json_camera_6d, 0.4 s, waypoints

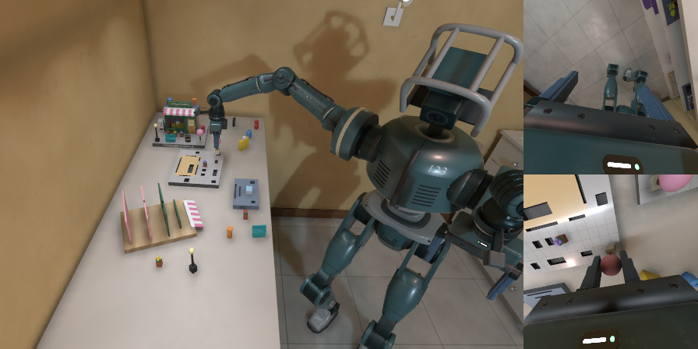R -198 -141 1428, -7 80 60, -1 -60 80, 33. L 394 196 643, -8 79 60, -73 -46 51, 110. Base. Camera 1624, 7 -79 -60
{"right": {"position": [-0.198, -0.141, 1.428], "rotation": [-0.997, -0.054, -0.049, -0.006, -0.602, 0.799], "gripper": 0.033}, "left": {"position": [0.394, 0.196, 0.643], "rotation": [-0.683, 0.399, -0.612, -0.726, -0.458, 0.513], "gripper": 0.110}, "base": [0.000, 0.000, 0.000]}

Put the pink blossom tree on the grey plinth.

{"right": {"position": [-0.195, -0.139, 1.430], "rotation": [-0.997, -0.053, -0.048, -0.007, -0.595, 0.804], "gripper": 0.028}, "left": {"position": [0.394, 0.196, 0.643], "rotation": [-0.683, 0.399, -0.612, -0.726, -0.458, 0.513], "gripper": 0.110}, "base": [0.000, 0.000, 0.000]}
